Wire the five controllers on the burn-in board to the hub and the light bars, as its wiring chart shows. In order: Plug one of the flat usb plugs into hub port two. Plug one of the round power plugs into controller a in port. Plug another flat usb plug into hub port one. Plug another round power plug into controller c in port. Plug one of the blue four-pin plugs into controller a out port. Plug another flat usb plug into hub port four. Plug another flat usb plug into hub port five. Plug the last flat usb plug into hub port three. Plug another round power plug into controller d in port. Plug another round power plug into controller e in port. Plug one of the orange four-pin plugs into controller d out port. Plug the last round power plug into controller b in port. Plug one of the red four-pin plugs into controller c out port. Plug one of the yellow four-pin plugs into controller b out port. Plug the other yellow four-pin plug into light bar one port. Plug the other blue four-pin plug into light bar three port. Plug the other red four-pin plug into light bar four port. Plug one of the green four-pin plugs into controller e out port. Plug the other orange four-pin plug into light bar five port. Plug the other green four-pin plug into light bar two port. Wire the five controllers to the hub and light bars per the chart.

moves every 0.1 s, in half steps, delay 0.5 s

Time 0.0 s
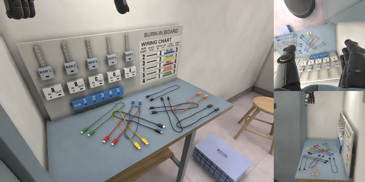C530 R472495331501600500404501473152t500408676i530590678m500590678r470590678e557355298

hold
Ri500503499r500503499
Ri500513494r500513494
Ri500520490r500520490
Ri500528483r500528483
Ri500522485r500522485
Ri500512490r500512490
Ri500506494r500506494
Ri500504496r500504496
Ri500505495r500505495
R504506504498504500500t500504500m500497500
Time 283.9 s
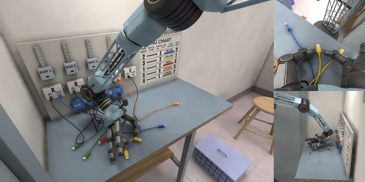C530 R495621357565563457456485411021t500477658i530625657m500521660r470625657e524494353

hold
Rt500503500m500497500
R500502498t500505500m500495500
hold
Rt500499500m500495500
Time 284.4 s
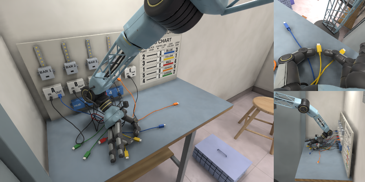C530 R495622357565563458456486411020t500478658i530625657m500521660r470625657e524495352

Rm500495500
Rt500498500m500495500
Rm500495500
Rm500495500
Rm500495500
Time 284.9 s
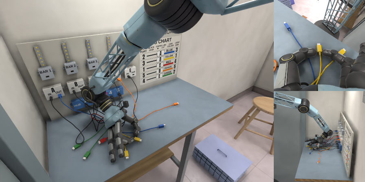C530 R495622357565563458456486411015t500480658i530625657m500517660r470625657e524495353

Rm500495500
Rt500501500m500499500
Rt500510496i500497503m500487492r500497503
Rt500519491i500494505m500475482r500493506
Rt500525485i500493506m500467472r500493506
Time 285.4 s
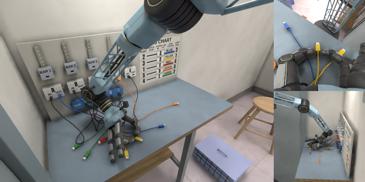C530 R495622357565563458456486411009t500478658i530625657m500510660r470625657e524495352

R500498498i500492506r500492506
R498490500t500525484i500492506m500466471r500492506
R496480502i500492506m500465471r500492506
R494470504t500525483i500492505r500492506
R494474504t500523486i500492505m500468476r500492505
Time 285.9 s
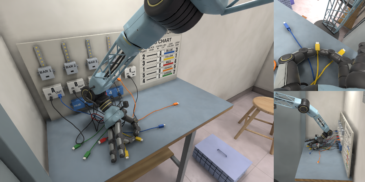C530 R495622357565563458456486411007t500479658i530621660m500509661r470622660e524495352

Rt500520488i500492505m500472480r500492505
R500498500t500516491i500492505m500477485r500492505
Rt500514491i500492504m500480487r500492505
Ri500491504r500492504
hold
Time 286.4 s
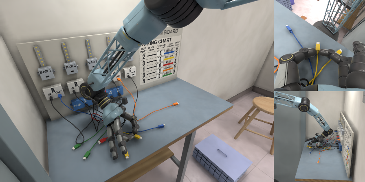C530 R494617357565563458456485411006t500479660i530609669m500509661r470611668e524492354

R508498496500498500500
R520494490500496500500i500498501r500497501
R538488482500492500500
R556484472500488500500
R570482462500486500500t500515491m500479486
